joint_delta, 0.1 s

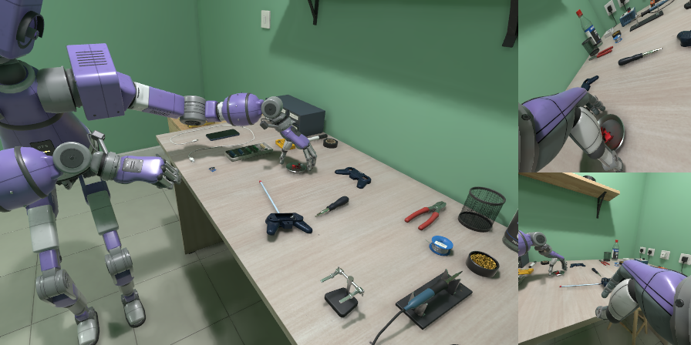R joints 104 5 -83 101 -133 37 -118, 399 288 141, -23 57 -79, 62 71 33, 9, tips 14 30 124, 15 64 125, 6 44 74, -10 40 66. L joints 8 59 55 66 61 -63 -11, 308 753 28, 0 0 -100, -79 -61 0, 91, tips 15 6 124, 22 -100 125, 4 -100 125, -13 -101 122. Torso joints 310. Camera 1074 158 550, -75 43 -50, 49 87 1

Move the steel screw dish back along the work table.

R500500500500500500500499t500500500i499501500m500500500r500500500 L476508545549491452532500t500500500i500500500m500500500r500500500
